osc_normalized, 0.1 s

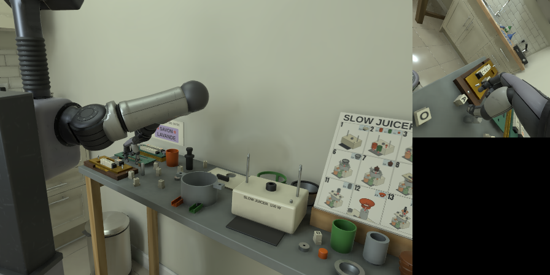R 392 -57 913, 0 0 -100, 21 98 0, 22, tips 13 16 104, 13 63 105, 6 37 62, -8 34 55. Base. Camera -548 -673 1331, 91 30 -28, 32 -95 2

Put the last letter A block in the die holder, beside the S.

[-0.002, -0.001, -0.009, 0.000, 0.000, 0.000, 0.46, 0.000, 0.000, 0.000, 0.000, 0.000, 0.000, 0.000, 0.000, 0.000, 0.000, 0.000, 0.000, 0.000, 0.000, 0.000]
